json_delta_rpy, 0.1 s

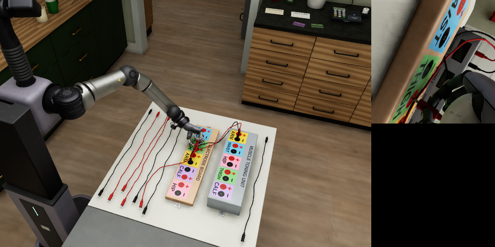R 336 -583 48, -77 -41 -49, 50 -86 -6, 2, tips 15 28 91, 15 46 93, 5 37 53, -9 37 47. Base. Camera -641 -885 1185, 67 25 -69, 35 -94 1

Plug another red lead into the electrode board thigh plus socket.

{"arm": {"grip": 0.00, "thumb": {"thumb_x": 0.1, "thumb_y": 2.0, "thumb_z": -2.0}, "index": {"index_x": 0.0, "index_y": -1.9, "index_z": -2.0}}}
